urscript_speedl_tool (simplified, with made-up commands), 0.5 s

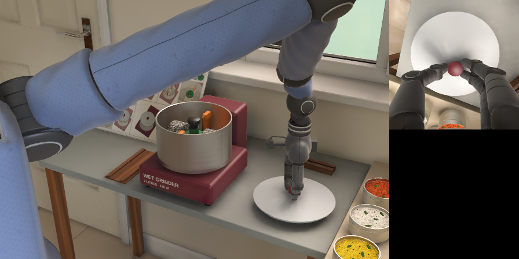R 264 806 1197, 0 100 -1, 10 1 99, 25, tips 0 -24 176, 15 23 177, -15 25 178. Base. Camera 867, -1 46 89, 100 2 0

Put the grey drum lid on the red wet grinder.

speedl(in_tool([0.035, 0.011, -0.219, 0.01, 0.00, -0.11]), a=5)
rq_move(239)
set_thumb([0.000, 0.013, -0.007])
set_index([0.000, -0.010, -0.003])
set_middle([0.000, -0.010, -0.005])
set_base([0.000, 0.000, 0.000])
